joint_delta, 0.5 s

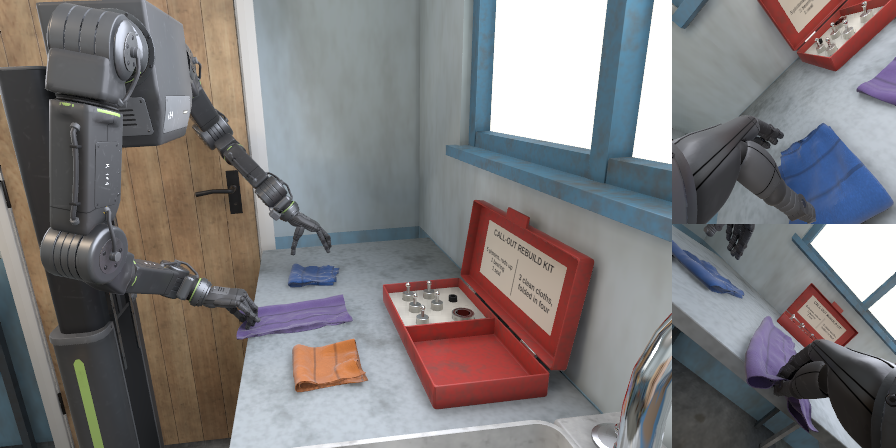R joints -13 10 -74 76 -76 -68 109, 205 23 10, 37 0 -93, 93 0 37, 0, tips 11 38 105, 17 49 106, 4 50 106, -10 41 102, -24 75 92. L joints 6 60 -59 108 -5 -43 79, 368 277 82, 0 0 -100, -100 -1 0, 81, tips 12 10 103, 18 -89 104, 3 -89 105, -11 -90 102, -23 -87 86. Torso joints 936. Base. Camera 348 -926 514, 8 96 -28, 99 -9 -5

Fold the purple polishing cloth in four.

R495521512566542514438500t503523490i499486495m500490497r500500500l500500500 L500500500501500499500500t500500500i500500500m500500500r500500500l500499500 B500500500
